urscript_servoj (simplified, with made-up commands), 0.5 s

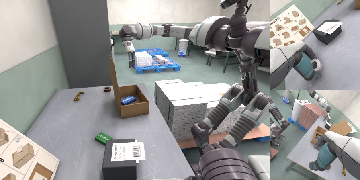R joints 65 92 -32 107 125 -76 -69, 544 -488 179, 0 -1 -100, 17 99 -1, 61, tips 21 17 153, 30 99 154, 6 99 154. L joints 86 65 -60 95 81 -51 -8, 780 395 21, 0 0 -100, -85 53 0, 51, tips 21 -19 153, 30 -90 155, 6 -90 155. Torso joints 376. Base. Camera 892 564 496, -30 -84 -44, -94 34 -2
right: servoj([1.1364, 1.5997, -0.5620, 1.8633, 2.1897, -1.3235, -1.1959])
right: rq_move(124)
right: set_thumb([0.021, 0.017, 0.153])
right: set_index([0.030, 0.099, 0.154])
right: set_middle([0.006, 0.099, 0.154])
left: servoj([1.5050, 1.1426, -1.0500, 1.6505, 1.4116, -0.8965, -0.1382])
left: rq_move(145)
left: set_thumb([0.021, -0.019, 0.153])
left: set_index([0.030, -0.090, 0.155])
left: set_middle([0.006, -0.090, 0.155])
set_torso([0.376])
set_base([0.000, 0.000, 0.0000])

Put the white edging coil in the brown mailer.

right: set_thumb([0.022, 0.017, 0.153])
right: set_middle([0.006, 0.098, 0.154])
left: servoj([1.5644, 1.1582, -1.0418, 1.6750, 1.4353, -0.9583, -0.1206])
left: rq_move(182)
left: set_thumb([0.022, -0.036, 0.151])
left: set_index([0.030, -0.079, 0.152])
left: set_middle([0.006, -0.083, 0.153])
